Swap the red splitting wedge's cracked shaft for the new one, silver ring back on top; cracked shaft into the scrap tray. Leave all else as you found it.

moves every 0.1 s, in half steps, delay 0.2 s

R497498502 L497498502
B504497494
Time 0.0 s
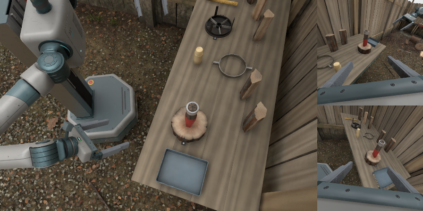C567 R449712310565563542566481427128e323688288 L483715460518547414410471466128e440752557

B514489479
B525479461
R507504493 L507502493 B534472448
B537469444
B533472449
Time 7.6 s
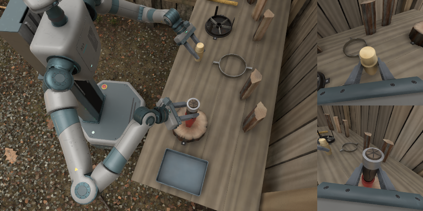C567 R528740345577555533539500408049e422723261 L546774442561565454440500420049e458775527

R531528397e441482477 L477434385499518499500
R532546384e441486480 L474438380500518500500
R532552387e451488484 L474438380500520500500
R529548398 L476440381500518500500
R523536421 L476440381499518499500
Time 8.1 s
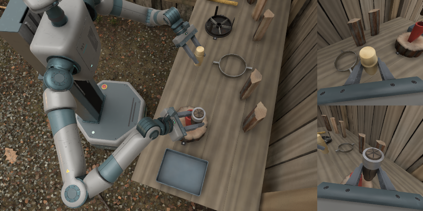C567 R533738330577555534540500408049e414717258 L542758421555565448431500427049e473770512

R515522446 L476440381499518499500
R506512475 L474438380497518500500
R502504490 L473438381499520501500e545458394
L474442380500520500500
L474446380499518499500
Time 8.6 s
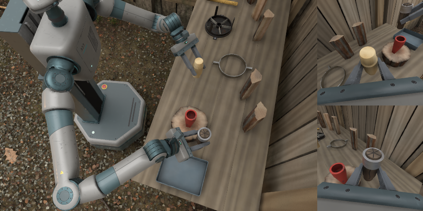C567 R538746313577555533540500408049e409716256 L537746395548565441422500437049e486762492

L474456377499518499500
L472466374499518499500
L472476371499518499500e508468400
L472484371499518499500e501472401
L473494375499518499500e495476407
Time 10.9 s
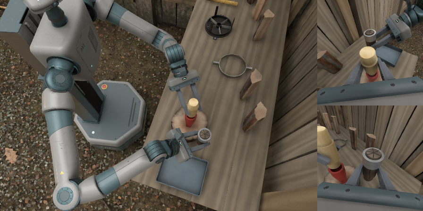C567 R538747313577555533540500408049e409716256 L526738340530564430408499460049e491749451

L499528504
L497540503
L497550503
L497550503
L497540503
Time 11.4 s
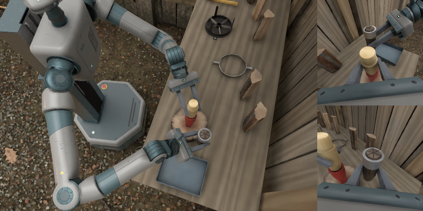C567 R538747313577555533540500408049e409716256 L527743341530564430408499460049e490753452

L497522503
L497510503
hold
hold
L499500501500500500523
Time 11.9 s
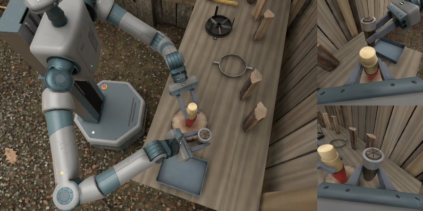C567 R538746313577555533540500408049e409716256 L526751341530564430408499460049e487757454

hold
hold
hold
L497490503
L497476503
L497452503
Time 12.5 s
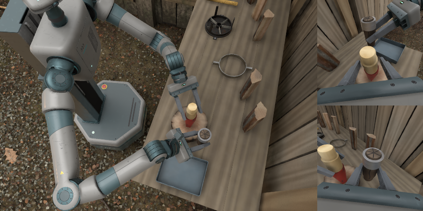C567 R538747313577555533540500408049e409717256 L526751341530564430408500460072e487757454

L499424501e520456478
L501402493e526438463
L506390475500504500500e529420449
L513398445503506500500e528404437
L524414415503510500500e529386435
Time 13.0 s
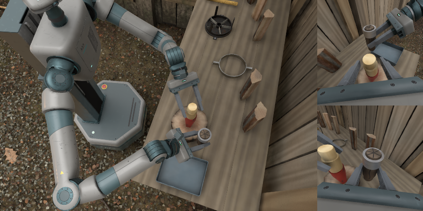C567 R538746313577555533540500408049e409716256 L527740340530564430408499460072e490751451

L529432396503512500500e522378428
R497496503501500499500 L532442387500512500500e516372431
L529460396500510500500e505388439
L525490417499508499500e500416452
L519522442e495460469
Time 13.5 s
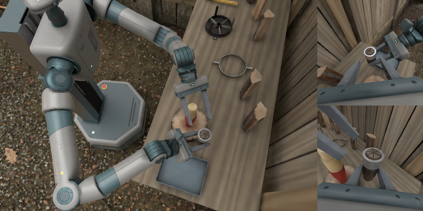C567 R538747313577555533539500408049e409716256 L532723323524566429406499467072e496727437

L513548465499502499500
L507556482
L502552490
L499536496
L499518499
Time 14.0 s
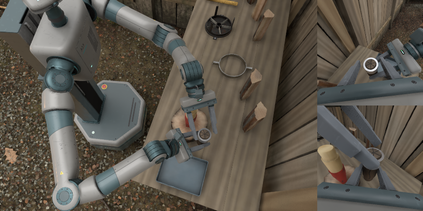C567 R538746313577554533539501408049e409716256 L536727309522566428404500471072e495718431

L499506501
hold
hold
hold
L497496503500500500494
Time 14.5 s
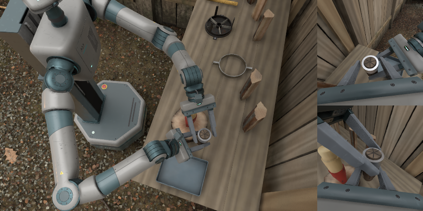C567 R538746313577554533539501408049e409716256 L536733308522566428404500471072e494721431

L497496503500500500460
L497496503499500499460
L497498503499500499490
L497498503500500500490
R499498501 L497496503500500500490
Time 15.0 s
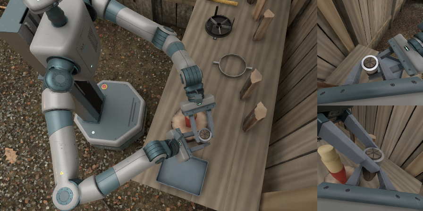C567 R538746313577554533539501408049e409716256 L536733308522566428404500471053e494721431

R499508501 L497484503
R499524501 L497470503
R497544503 L497446503
R497558503 L496430504
R493562499499502504500 L494424514
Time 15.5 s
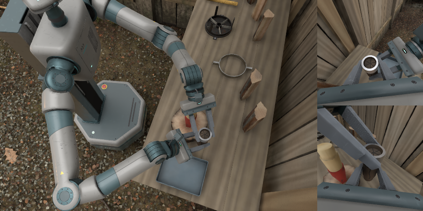C567 R538749313577554533540501408049e408717256 L536730308522566428404500471053e495720431

R490554493496502510500 L488430531
R482542484494506523500 L478456566
R475534477490508535500 L471480599e526536575
R471528470488508542500 L463502623
R468524467487508547500 L460512628
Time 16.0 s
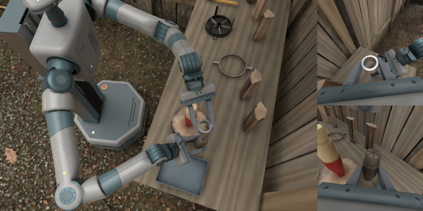C567 R536761311573561531538502407049e408720257 L534717315523566428405500470053e497713433

R465522464487510547500 L462520616
R465520464487510547500 L466528594
R464522463487510547500 L477532562
R464522463487510547500 L487532535
R462520464487510547500 L493524515
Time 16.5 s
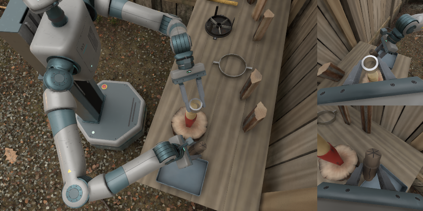C567 R530767303550584520530505405049e416718258 L527721338523565428405500470053e502725454

R462518464487510547500
R462518464487510547500
R464516466487510547500e562490526
R464514466487510547500
R461514466487510547500
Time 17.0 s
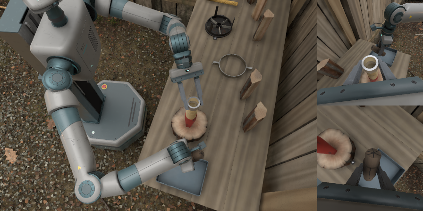C567 R522772295519598510521505402049e427717262 L526725341522566428404500471053e502729459

R461514466487508547500
R461514466487508547500
R464510469488508545500e565490537
R466508471488508539500e558484533
R475504477491506531500e546480527
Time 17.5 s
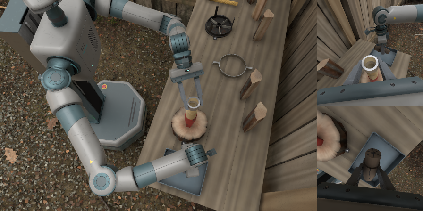C567 R514776287485599501513503401049e440715268 L526725341522566428404500471053e502729459

R482502484493504521500e535486522
Re521488513
hold
R496496501
hold
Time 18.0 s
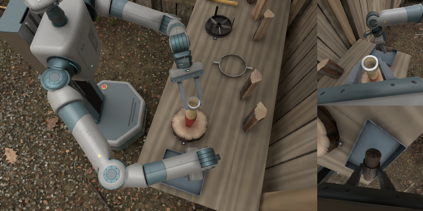C567 R510778283466594497509500400049e448712273 L526725341522566428404500471053e502729459

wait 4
R499498504
hold
hold
hold
R499504501 L497502503
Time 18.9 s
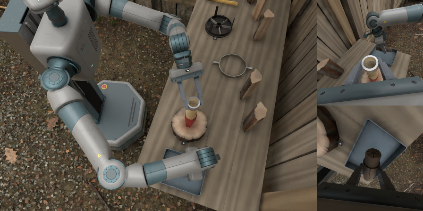C567 R510778284466594497509500400049e448711272 L526725341522566428404500471053e502729459

R499516501e513502507 L497508503
R499534501e510504507 L497520503
R499548501e511510509 L497528503
R499558501e510522510 L497540503
R499560501e511526511 L497548503
R499550501 L497548503
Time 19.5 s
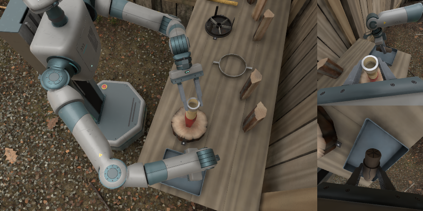C567 R510783284466594497509500400049e448712273 L526728341522566428404500471053e501731459

R499534501 L497540503
R499516501 L497524503
R497506503 L497510503
hold
hold
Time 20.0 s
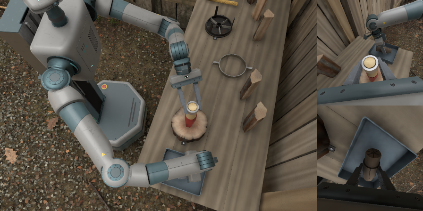C567 R510793283466594497509500400049e449716274 L526737341522566428404500471053e499737461

R499496501499502501500
hold
hold
hold
R499498501500498500525 L499498501500500500537
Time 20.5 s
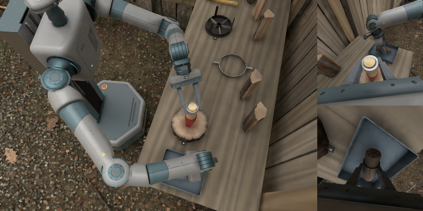C567 R510794283466594497508500400049e449716274 L526738341522566428404500471053e499738461

hold
hold
L497498503
R500490503 L496492507
R501476504 L494480517
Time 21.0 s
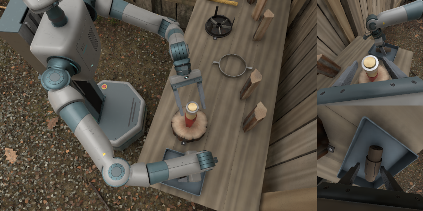C567 R510794283466594497509500400074e449716274 L526738341522566428404500471090e499738461

R506452503 L490456532
R508428503 L484430549
R508410503500502497500 L478410563e518460530
R504404504500502492500 L475400572e519452531
R497404503502500482500 L475396575e519448534
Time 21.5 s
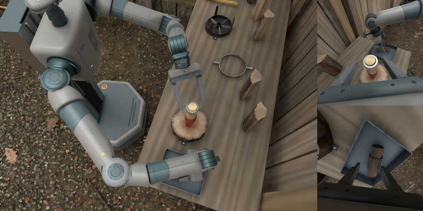C567 R511786283466594497509500400074e450714274 L524730346522566428404500471090e501735464

R489408500503500472500 L474396573e519442534
R484410498505500462500 L477408565e517444528
R482414498505500459500 L481430549e511460520
R483424500503500463500 L487456532e507474513
R486444503505500473500
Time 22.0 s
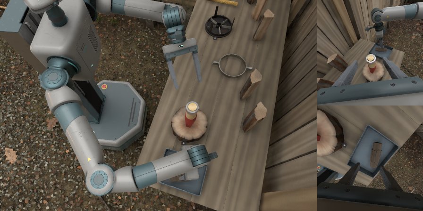C567 R510766283484599498509500400074e440705267 L519709361522566428404500471090e505724471

R491464503503500483500
hold
hold
R497496503
hold
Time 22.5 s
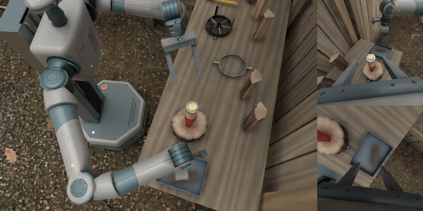C567 R509757283500600500509500400074e427702260 L519706364522566428404500471090e506720473

hold
hold
hold
hold
hold
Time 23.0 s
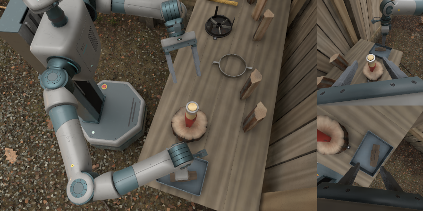C567 R508757283500600500509500400074e427702260 L519706364522566428404500471090e506720473

hold
hold
hold
hold
hold
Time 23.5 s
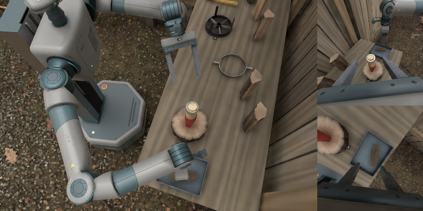C567 R508757283500600500509500400074e427702260 L519706364522566428404500471090e506720473

done
